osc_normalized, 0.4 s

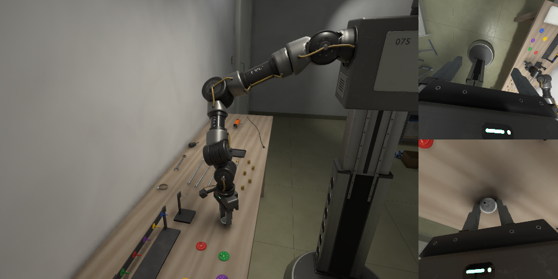R 267 -543 17, 0 0 -100, -74 -67 0, 37. L 455 -48 631, 0 0 -100, 0 -100 0, 110. Camera 987 -377 675, -88 -27 -40, -28 96 -3

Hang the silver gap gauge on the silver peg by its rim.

[0.001, 0.001, 0.122, 0.000, 0.000, 0.000, 0.37, 0.000, 0.000, 0.000, 0.000, 0.000, 0.000, -1.00]
